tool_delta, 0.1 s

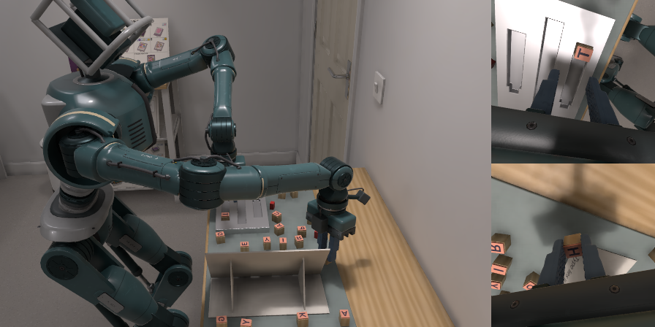R 174 689 815, -3 100 -7, 59 -3 -81, 21. L -71 674 1039, 1 100 1, -100 1 -9, 36. Base. Camera 751, -1 48 88, 100 3 0

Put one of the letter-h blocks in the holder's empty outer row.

R498451478499500478479 L451481475499501488500
